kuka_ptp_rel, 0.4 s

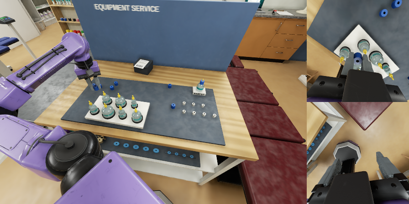R joints 136 73 66 120 -23 -128 96, 400 -300 212, 0 0 -100, -8 -100 0, 94. L joints 82 118 111 109 -38 -126 101, 281 589 160, 1 1 -100, 90 -44 1, 23. Torso joints 695. Base. Head 41 48. Camera 110 52 570, 51 44 -74, 65 -76 0

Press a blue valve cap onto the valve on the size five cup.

R: PTP_REL {A1 -0.02, A2 -0.16, A3 0.01, A4 -0.14, A5 0.05, A6 0.01, A7 -0.01}
L: PTP_REL {A1 3.04, A2 9.89, A3 -2.49, A4 8.09, A5 0.62, A6 0.41, A7 -1.39}
L: GRIP(0.1)
